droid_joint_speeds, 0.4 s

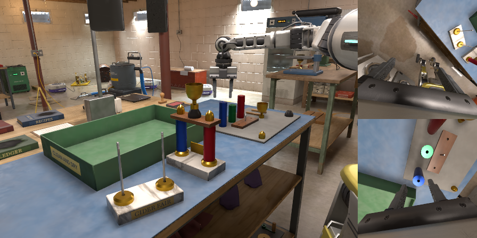R joints 111 89 -115 77 -89 86 -103, 352 -600 1002, 1 0 -100, -100 -1 -1, 54. L joints 138 54 -108 95 -61 109 -139, 395 289 1262, 0 0 -100, 0 -100 0, 110. Torso joints 477. Base. Camera 316 516 1245, 19 -93 -30, -98 -19 -3

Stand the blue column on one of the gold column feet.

[-0.08, -0.01, -0.04, -0.02, 0.04, -0.12, 0.00, 0.51, 0.00, 0.00, 0.00, 0.00, 0.00, 0.00, 0.00, 0.00, 0.000, 0.000, 0.000, 0.000]
